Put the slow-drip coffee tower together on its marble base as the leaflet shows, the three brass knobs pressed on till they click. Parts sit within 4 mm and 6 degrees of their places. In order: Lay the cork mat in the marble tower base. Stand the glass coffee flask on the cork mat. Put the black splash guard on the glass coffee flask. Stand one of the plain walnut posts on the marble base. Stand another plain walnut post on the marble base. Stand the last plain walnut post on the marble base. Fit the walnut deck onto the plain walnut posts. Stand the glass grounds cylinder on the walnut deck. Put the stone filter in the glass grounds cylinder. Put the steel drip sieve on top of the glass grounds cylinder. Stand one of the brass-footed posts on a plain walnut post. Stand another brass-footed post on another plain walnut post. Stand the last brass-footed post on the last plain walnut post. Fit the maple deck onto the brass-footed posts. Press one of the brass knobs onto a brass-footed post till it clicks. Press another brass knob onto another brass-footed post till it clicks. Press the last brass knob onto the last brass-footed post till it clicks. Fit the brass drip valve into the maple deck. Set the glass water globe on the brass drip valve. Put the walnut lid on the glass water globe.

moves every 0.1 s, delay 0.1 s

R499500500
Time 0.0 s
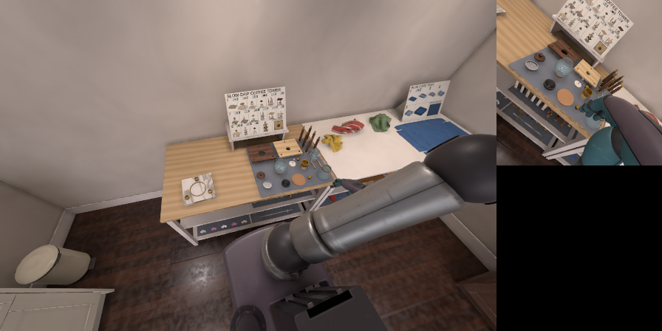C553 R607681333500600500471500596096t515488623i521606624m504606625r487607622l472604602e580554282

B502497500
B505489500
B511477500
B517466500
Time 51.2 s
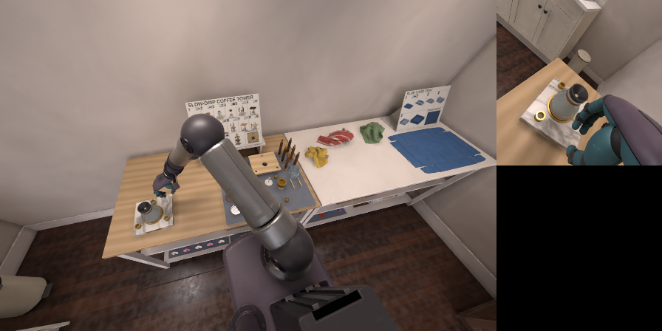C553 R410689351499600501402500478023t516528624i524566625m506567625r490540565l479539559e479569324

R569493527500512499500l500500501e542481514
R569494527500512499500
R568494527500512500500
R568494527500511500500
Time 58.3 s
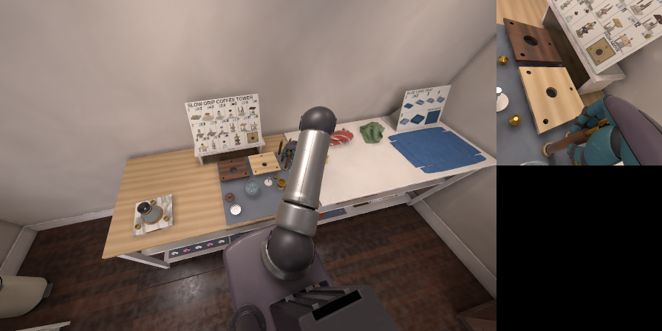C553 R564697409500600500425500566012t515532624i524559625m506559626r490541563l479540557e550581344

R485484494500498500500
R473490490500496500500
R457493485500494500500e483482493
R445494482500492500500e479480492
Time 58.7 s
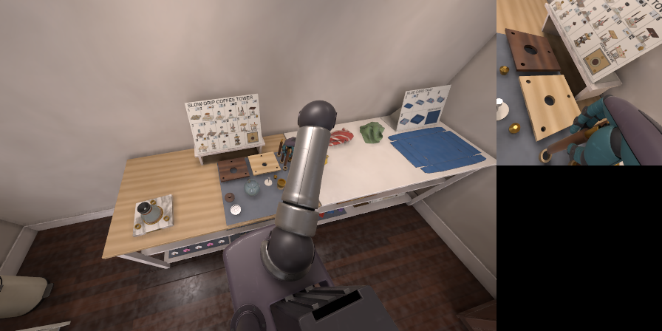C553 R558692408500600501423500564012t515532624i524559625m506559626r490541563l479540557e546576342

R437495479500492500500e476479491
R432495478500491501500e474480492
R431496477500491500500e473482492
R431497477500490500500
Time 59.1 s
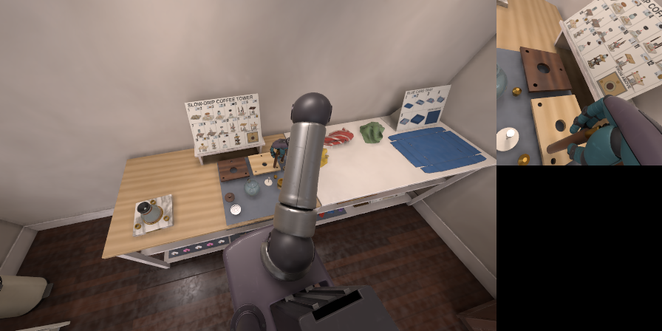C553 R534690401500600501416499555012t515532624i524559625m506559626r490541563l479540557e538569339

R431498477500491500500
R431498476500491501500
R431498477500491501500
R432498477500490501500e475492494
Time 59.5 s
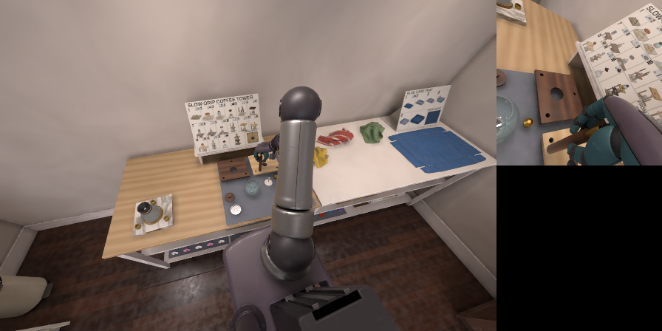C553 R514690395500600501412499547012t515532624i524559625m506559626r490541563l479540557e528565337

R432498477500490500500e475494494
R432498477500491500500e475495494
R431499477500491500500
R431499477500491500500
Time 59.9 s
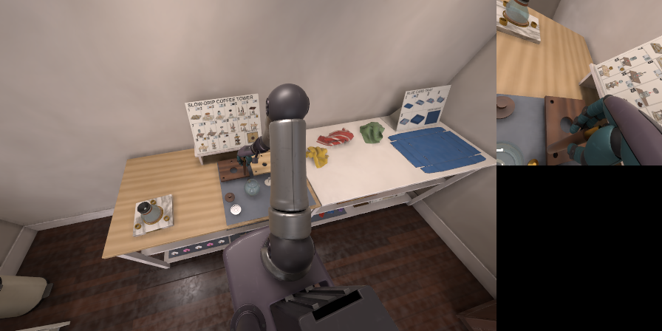C553 R488689388500600501407499536012t515532624i524559625m506559626r490541563l479540557e520563335

R432499477501490500500
R432499477501490501500
R432499477501491501500
R432499477500491501500e469505496
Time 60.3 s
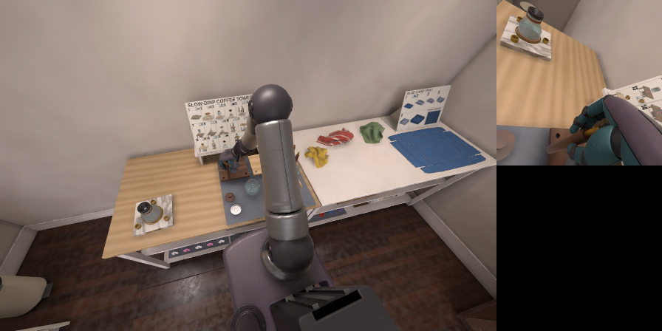C553 R464689381499600501403499525012t515532624i524559625m506559626r490541563l479540557e509563334

R432499477500491500500e467507495
R432500477500491500500
R432500478501491500500
R432500478501491501500
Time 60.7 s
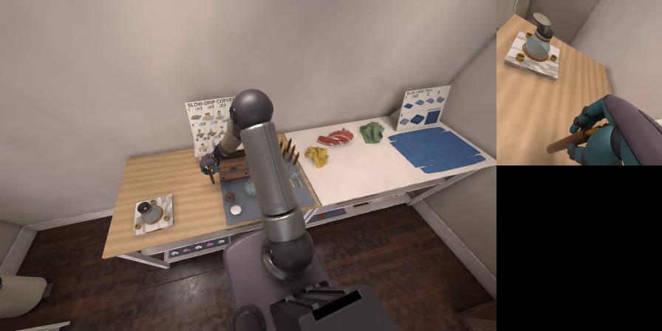C553 R444690376499600501401499516012t515532624i524559625m506559626r490541563l479540557e497565332

R433500477501490501500
R433500477500490501500e459516488
R433500477500491500500e459518486
R432500477500491500500
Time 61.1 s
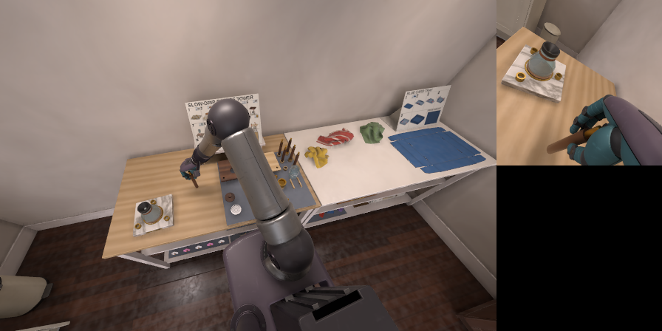C553 R421690369499600501400499505012t515532624i524559625m506559626r490541563l479540557e483570328

R432501477501491500500
R432500477501491501500
R433501477500491501500
R433501478500491501500e462534482
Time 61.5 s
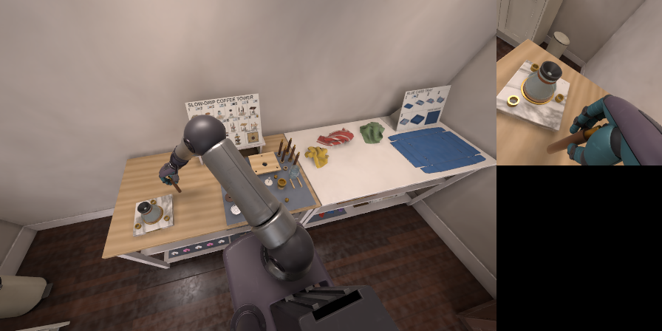C553 R397690363499600501400499494012t515532624i524559625m506559626r490541563l479540557e469578322

R434502478500491501500e463539483
R437503478501491501500e465543485
R445504480501492501500e471542486
R456505484501494500500e477540490
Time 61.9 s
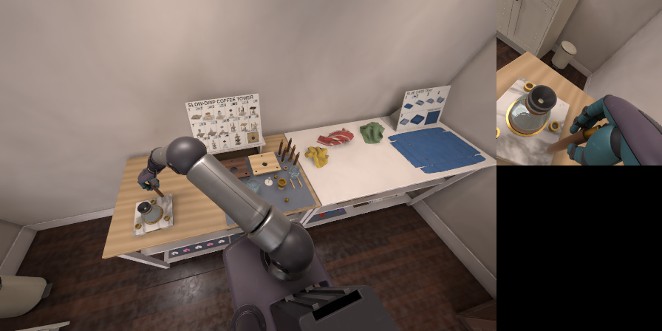C553 R373692356499600501402499482012t515532624i524559625m506559626r490541563l479540557e457591317

R472505490500496500500e485531493
R485506494e491522497
R495504498500499501500
R499502498
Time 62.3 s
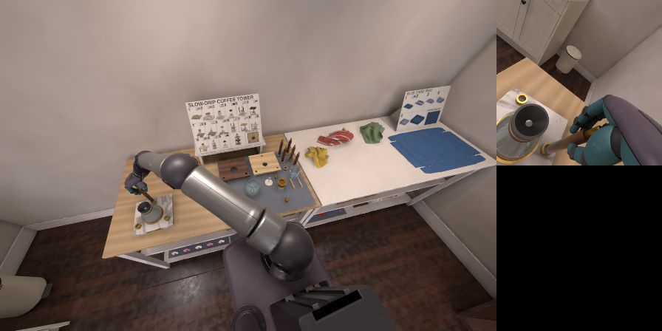C553 R365694354499600501402499479012t515532624i524559625m506559626r490541563l479540557e454600315

hold
hold
hold
hold
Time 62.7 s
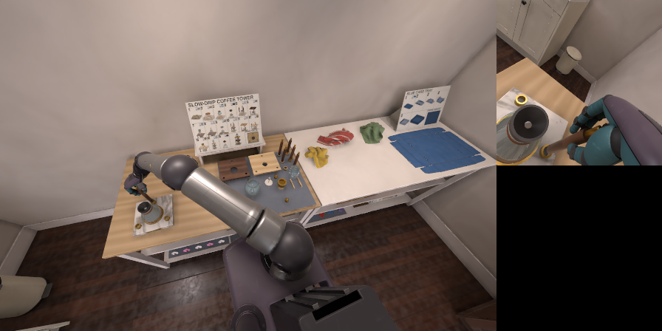C553 R365695353498600501402499478012t515532624i524559625m506559626r490541563l479540557e453600316

hold
R503498500
hold
hold
hold
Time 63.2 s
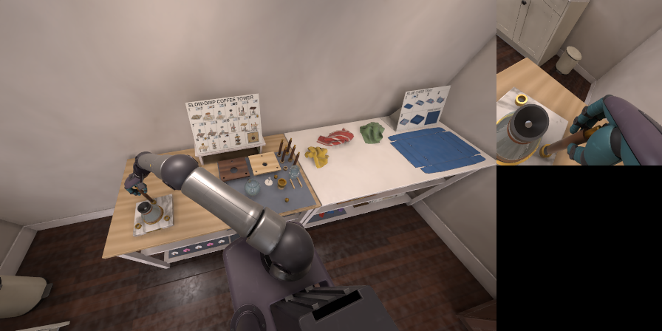C553 R365694354498600501402499479012t515532624i524559625m506559626r490541563l479540557e454599316

hold
R502501499
R502504499
R502507499
R502508499
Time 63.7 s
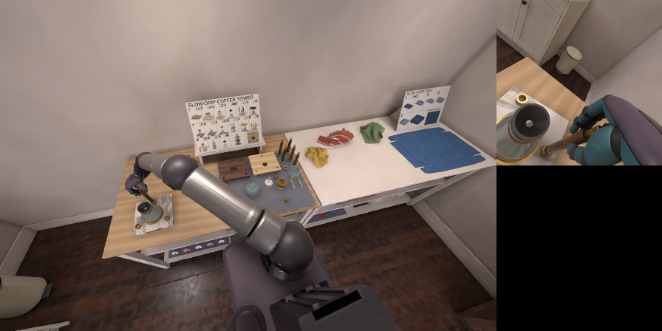C553 R365696354498600501402499478012t515532624i524559625m506559626r490541563l479540557e454600316

R502509499
R501510499
R501512500
R500512500500500499500
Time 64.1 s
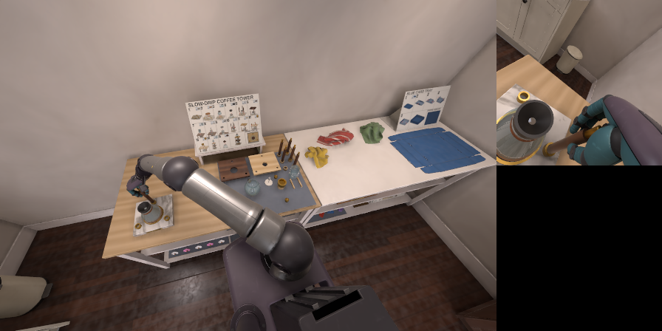C553 R365699353498600501402499478012t515532624i524559625m506559626r490541563l479540557e453603316

R501509500
hold
hold
hold
hold
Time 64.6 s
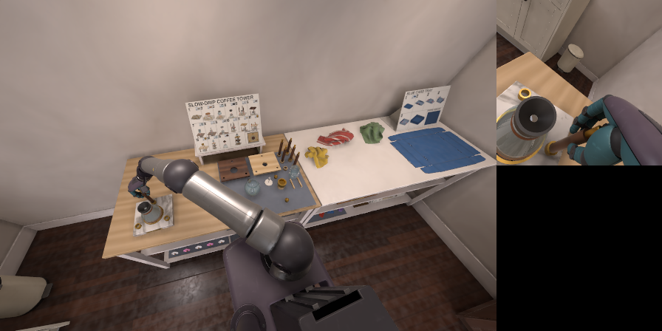C553 R365702354499600501402500478012t515531625i524559625m506559626r490541563l479540557e452605316

Rt500502500r500500499
Rt500501500m500499500r500500499
Rt500499500i500501500m500501500r500500501
Rt500497500i500504500m500504500r500500501
Rt500495500i500506500m500506500
R501499500t500496500i500506500m500507500
Rt500499500m500504500r500500501l500500501
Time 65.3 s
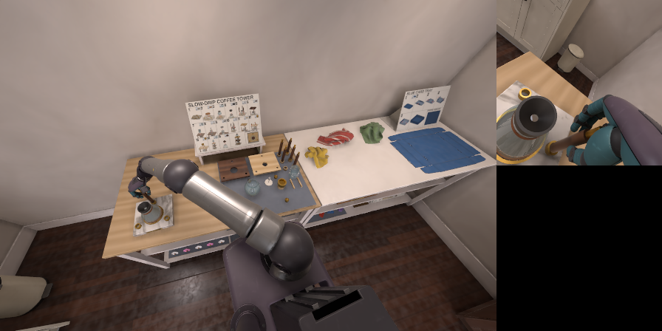C553 R365702354500600501402500478024t515527625i524565625m506566626r490541563l479540557e452605316

Rr500500502l500500502
hold
Rl500499501
Rr500499501l500499501
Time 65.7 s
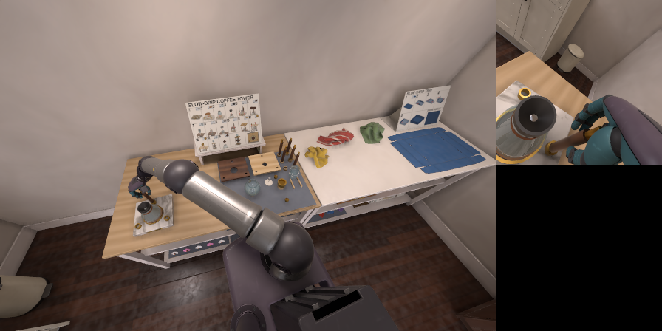C553 R365702354500600501402500478024t515527625i524566625m506567626r490541565l479540559e452606316

hold
R502498499
R502492499
R501483499
R501468499
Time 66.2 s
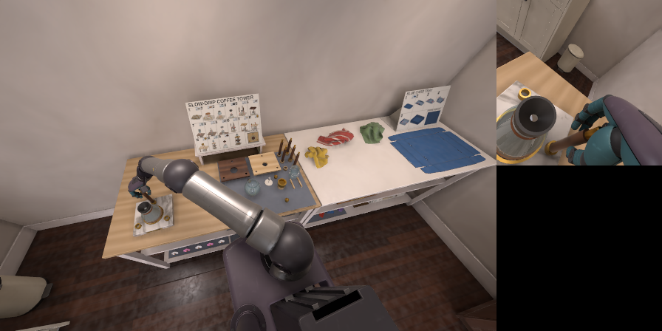C553 R365699354499600501402500478024t515527625i524566625m506567626r490540566l478539559e453604316

R501456499
R502450499e506470495
R502451499
R504461500499501500500
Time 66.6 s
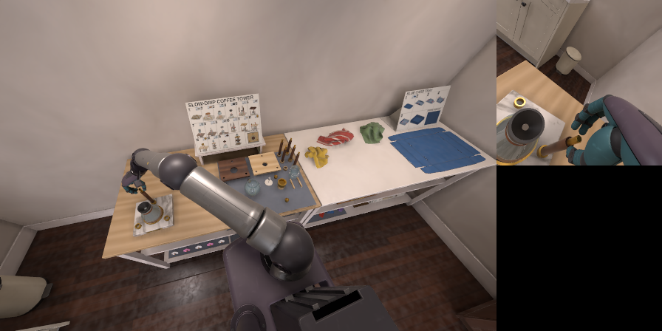C553 R365684354499600501402499478024t515527625i524566625m506567626r490540566l478539559e454594314

R506473501t500497500i500503501m500503500
R516484505500502500500
R528490510500504500500i500502500
R544493516500506500500
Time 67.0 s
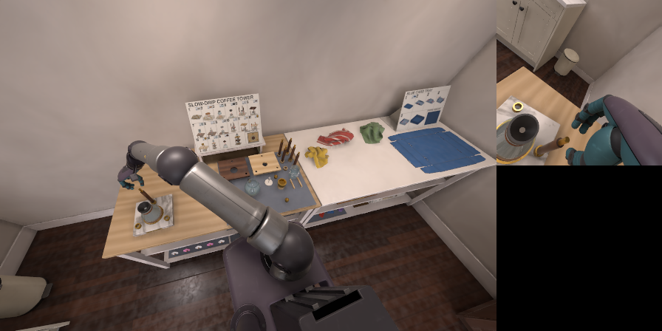C553 R369678355499600501402499481029t515525625i524569626m506569626r490540566l478539559e457587313

R556495521500508500500e527465511
R564497524500509500500e532465514
R567498525500509500500e534468515
R568498526500509500500e535471515
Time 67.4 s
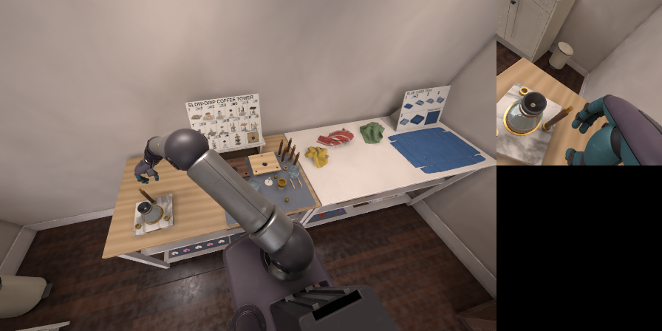C553 R391677363499600501400499492030t515524625i524569625m506570626r490540566l478539559e467574317

R569498526500510500500e535474514
R569499526500510500500e535478514
R569500526500510499500e534481513
R569500526499509499500
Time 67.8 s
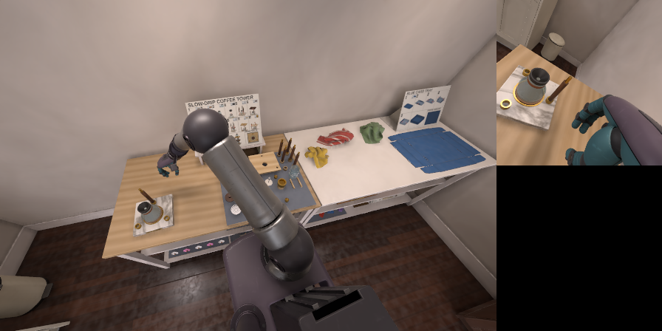C553 R414677372499600501400499503030t515524625i524569625m506570626r490540566l478539559e480566321

R568500526499509499500
R569500526500509500500
R569500526500510500500
R569500526500510500500e533492512
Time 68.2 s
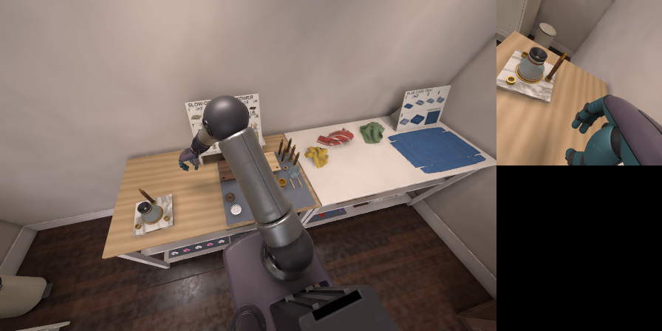C553 R434678379499600501401499513030t515524625i524569625m506570626r490540566l478539559e491562325

R569501526500510500500
R568501526500510500500
R568501526500509500500
R568501526500509499500
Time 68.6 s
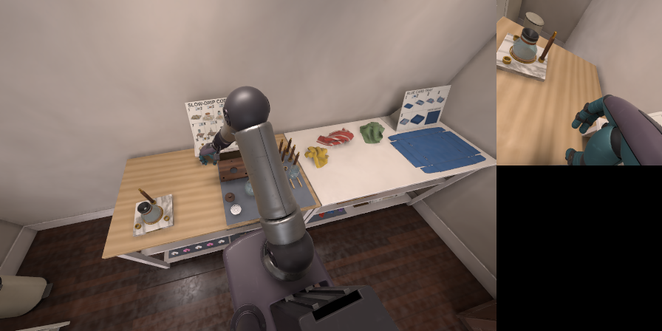C553 R457678387499600501403499524030t515524625i524569625m506570626r490540566l478539559e501560328

R569501526500510499500
R569501526499510500500e528503512
R569502526500510500500e529505513
R569502526500510500500e528507514
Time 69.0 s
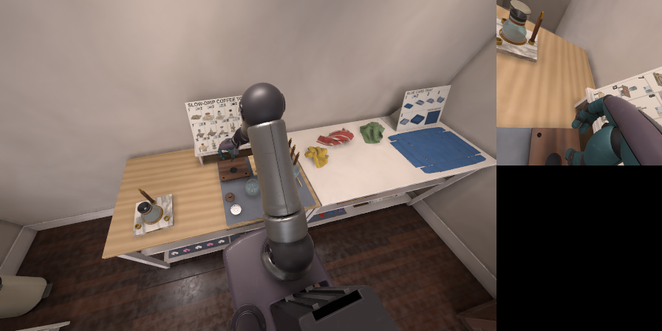C553 R480678395500600501406499535030t515524625i524569625m506570626r490540566l478539559e510560331

R569502526500510500500e526508513
R569502526500510500500e525510514
R568502526500509500500e525512514
R568503526500509499500e525514515
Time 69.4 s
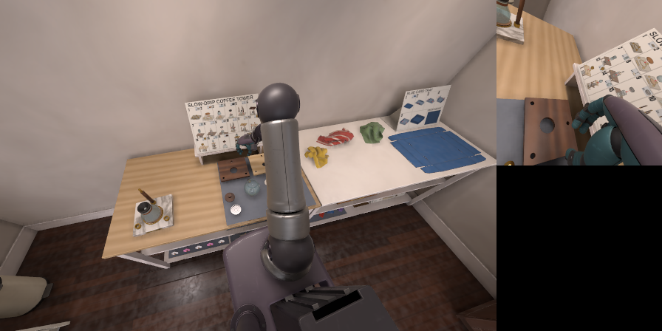C553 R506680405500600501412499547030t515524625i524569625m506570626r490540566l478539559e519563335

R568503526500509500500
R568503526500510500500
R568503526500510500500
R568503526500510499500
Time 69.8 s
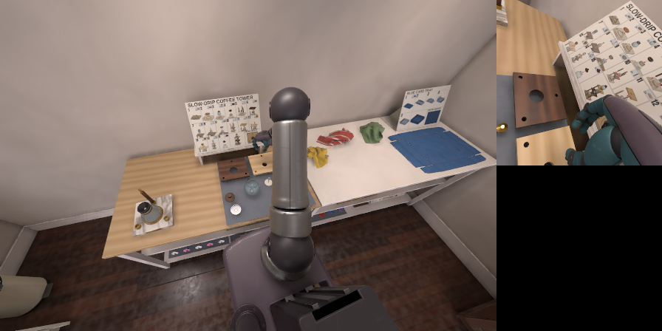C553 R526681412500600500417499555030t515524625i524569625m506570626r490540566l478539559e528569340

R567504525500510499500
R567505525500510500500e531526513
R564505524500509500500
R557505521501508500500
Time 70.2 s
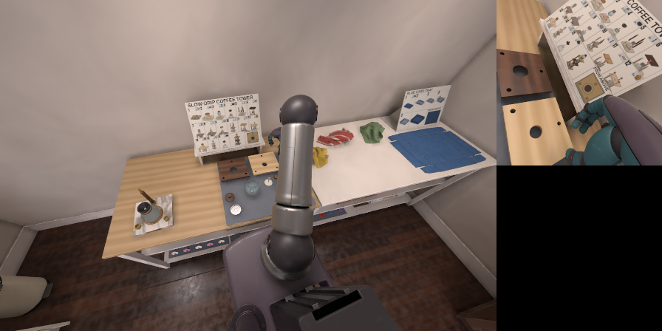C553 R551683421500600500424500565030t515524625i524569625m506570626r490540566l478539559e537577344

R545506517501506500500
R529507511501504500500
R516507506500503500500
hold
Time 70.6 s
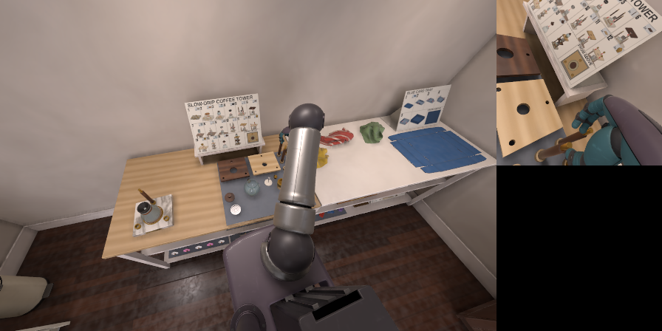C553 R561685425500600500427500569030t515524625i524569625m506570626r490540566l478539559e543584347

R501502500
hold
hold
hold
hold
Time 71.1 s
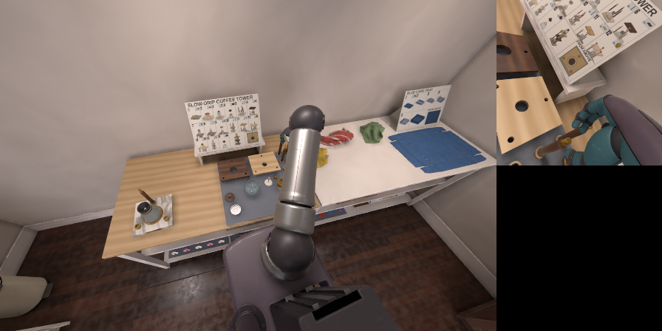C553 R561686425500600500428500569030t515524625i524569625m506570626r490540566l478539559e544585347

R500499498
R500502498t500504499i500498499m500498499
R500507498r500501498l500500499
R500517499i500499500r499500500l501500500
R500527499r500500499l501500499
R500535499r500500499l500500498
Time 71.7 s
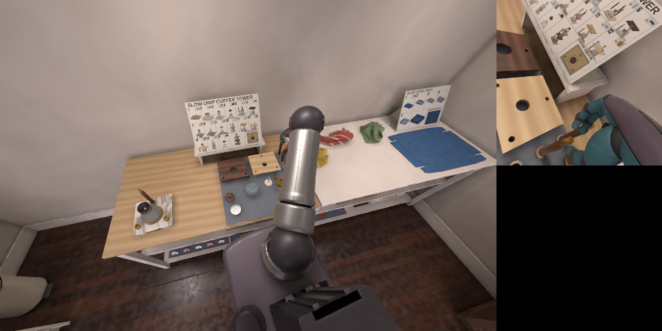C553 R561690425500600500428500569024t515528624i524567625m506568625r490540565l479539559e544588348

R499539498r500501498
R499535498r500501498e508524507
R499528498
R500518499l501501499
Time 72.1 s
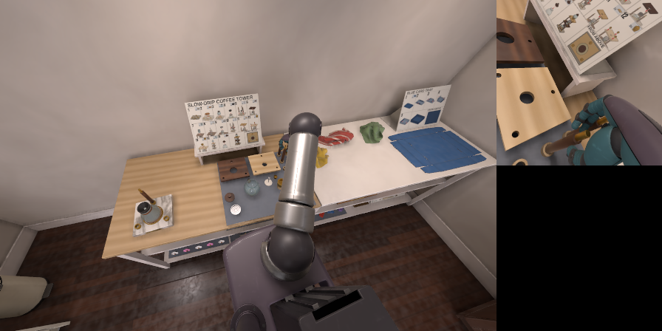C553 R561702424500600500428500569024t515528624i524567625m506568625r490541563l478539557e547595350

hold
hold
hold
Rt500502501i500496501m500496501r500499503l500499503
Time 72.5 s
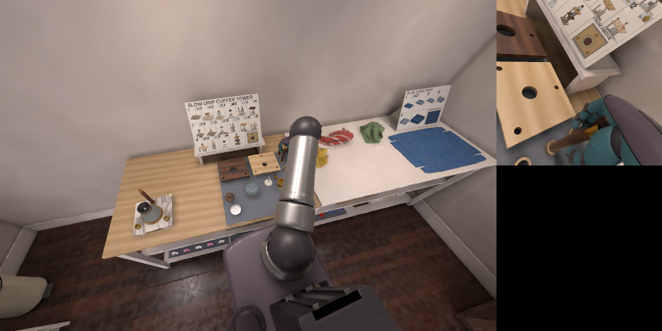C553 R561705424500600500428500569024t515528624i524567625m506568625r490541563l479540556e547597351

hold
Rt500503501i500494500m500495500
Rt500504500i500492499m500494499l500500501
Rt500505500m500494500
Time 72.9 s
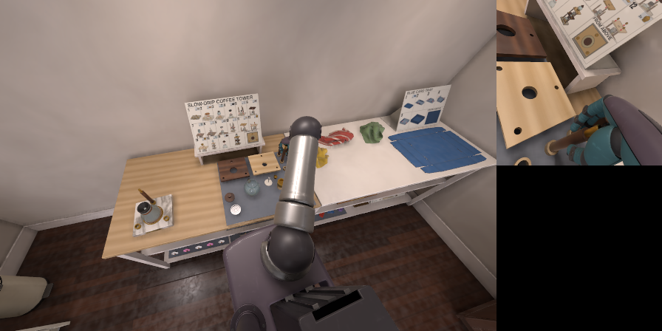C553 R561705424500600500428500569015t515531625i524560626m506562625r490540566l479539559e547597351

Rt500506500i500494500m500495500
Rt500502499i499499500m500500499
Rt500504498i499499499m500500499r500500499l500500499
Rr500500498l500500498
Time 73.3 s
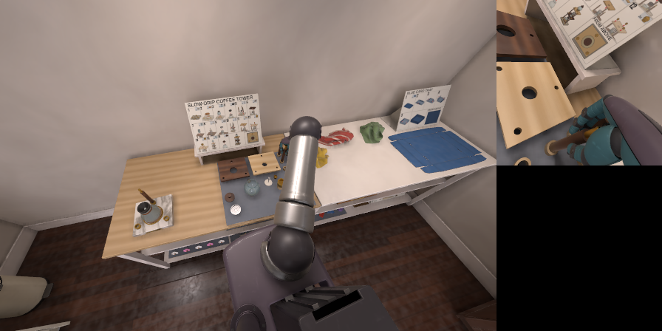C553 R561705424500600500428500569012t515532625i524559626m506560625r490540565l479539559e547597351

Ri500498499
Rr500501498
hold
hold
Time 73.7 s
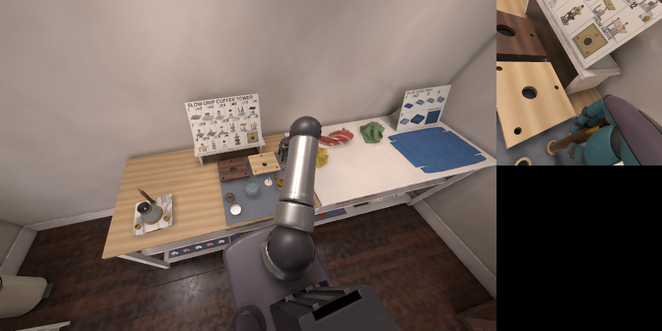C553 R561705424500600500428500569012t515532624i524559626m506560625r490541563l478539557e547597351

hold
hold
R498499498
hold
Rm500498499l500501499
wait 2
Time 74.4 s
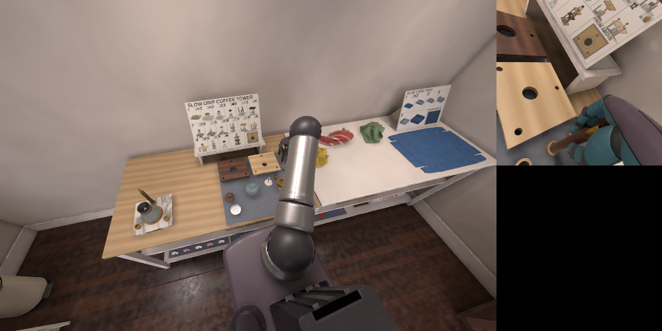C553 R561705424500600500428500569012t515532624i524559626m506560625r490541563l478540557e547597351

R499492499
R499485499
R499475499
R499470499
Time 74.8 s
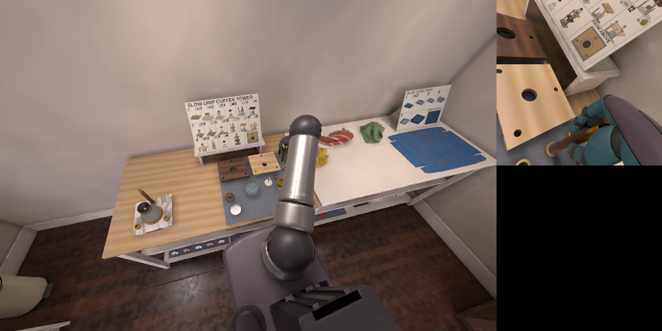C553 R560700424500600500428500569012t515532624i524559625m506560625r490541563l478540557e546594350

R497473497500499500500
R492478494
R480482487500497500500
R467482481500495500500e484471490
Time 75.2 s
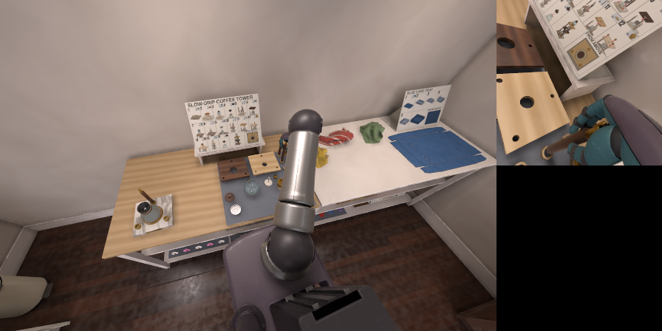C553 R557693422500600500426500568012t515532624i524559625m506560625r490541563l478540557e543587348

R454480475500493500500e479464486
R447478470500493500500
R441478467500492500500
R439479465500491500500
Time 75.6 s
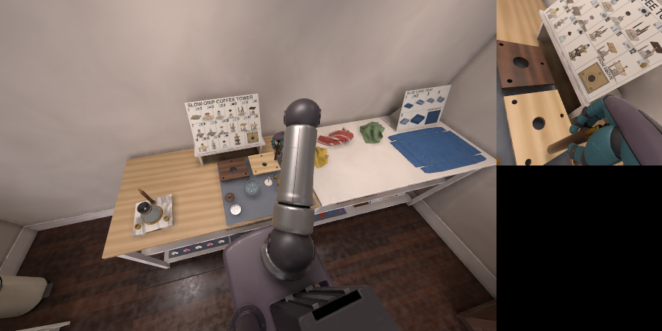C553 R541687415500600501422500562012t515532624i524559625m506560625r490541563l478540557e536575343

R439480465500491500500t501503500
R439480465500491500500
R439480465500491500500e476470476
R439481465500491500500e478473475
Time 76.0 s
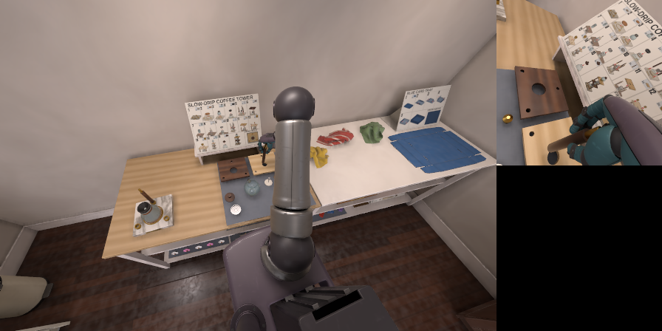C553 R518680403500600501415500553012t515532625i524559625m506560625r490541563l478540557e526564336

R439482465500491500500e479475475
R438483464500491501500
R438483465500491501500
R439483465500492500500
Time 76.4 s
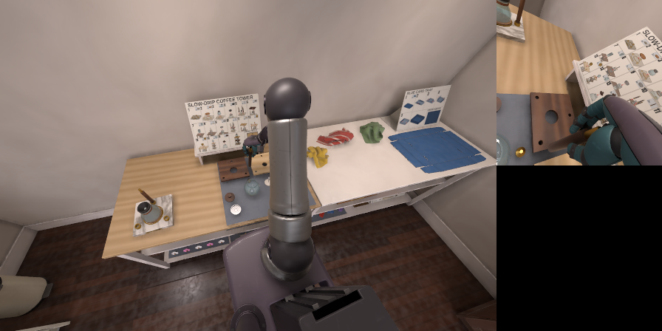C553 R499675393500600501410499545012t515532625i524559625m506560625r490541563l478540557e519555328

R439484465500492500500
R439485465500491500500
R438485465500491501500
R438485465500491501500
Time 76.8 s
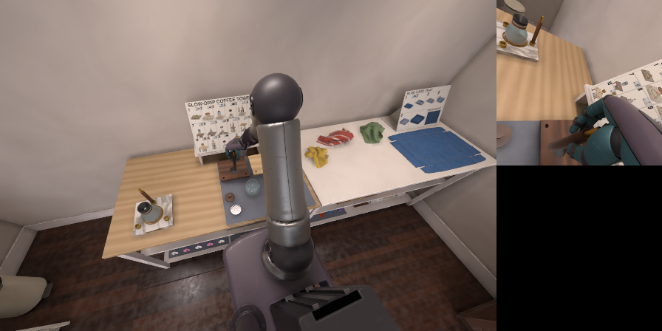C553 R476669382500600501406499534012t515532625i524559625m506560625r490541563l478540557e511550320

R438486464500491500500e483491480
R439487464500491500500
R439488464500491500500
R439488465500491501500
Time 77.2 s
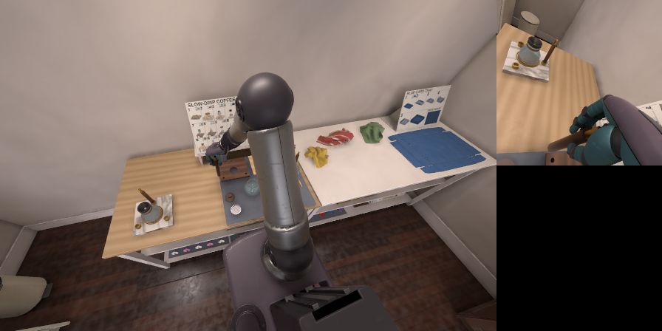C553 R457666372500600501403499526012t515532625i524559625m506560625r490541563l478540557e505547314

R438489465500491501500
R438490465500491501500
R438491465500492500500
R438492464500491500500
